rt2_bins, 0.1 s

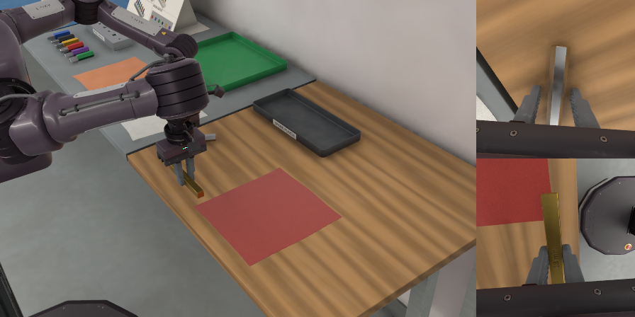R 419 -111 73, 0 0 -100, -100 -7 0, 18. L 547 124 12, 0 0 -100, -42 -91 0, 40. Base. Camera 49 -1137 909, 37 72 -59, 87 -48 -5

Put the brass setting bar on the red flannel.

0 128 128 128 128 128 128 255 128 128 128 128 128 128 255 128 128 128
